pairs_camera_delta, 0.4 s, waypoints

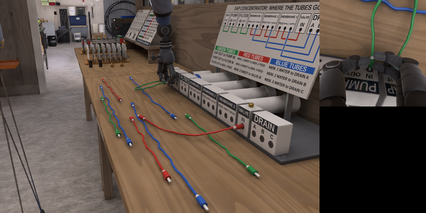R 42 -118 1439, 7 94 34, -42 -28 86, 5, tips 0 -17 159, 15 10 161, -15 10 161. Base. Camera 391, 0 -95 -32

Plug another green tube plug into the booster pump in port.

position x=+17 y=-4 z=+4 rotation rx=+0.0 ry=+0.0 rz=-0.1 grip=-5 thumb thumb_x=+0 thumb_y=+16 thumb_z=-10 index index_x=+0 index_y=-14 index_z=-9 middle middle_x=+0 middle_y=-14 middle_z=-8 | base forward=+0 left=+0 turn_left=+0.0
